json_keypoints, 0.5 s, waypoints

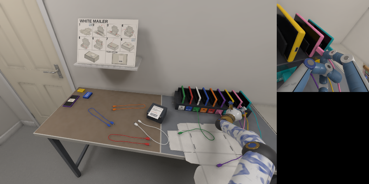R 766 -436 111, 69 -72 0, -72 -69 1, 14, tips 0 28 101, 5 6 144, -8 7 144. Base. Camera 25 165 721, 79 14 -59, 17 -99 0
{"arm": {"points": [683.3, -349.5, 111.1, 778.7, -424.3, 111.0, 753.8, -448.1, 111.3], "thumb": [0.0, 27.6, 100.5], "index": [5.4, 5.7, 144.1], "middle": [-7.8, 6.5, 144.2]}, "base": [0.0, 0.0, 0.000]}

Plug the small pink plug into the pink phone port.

{"arm": {"points": [671.1, -367.6, 111.0, 775.4, -427.6, 110.9, 764.0, -444.1, 111.1], "thumb": [0.0, 27.5, 100.6], "index": [-3.3, 0.1, 138.3], "middle": [-0.9, 1.9, 140.1]}, "base": [-0.1, -0.1, 0.000]}
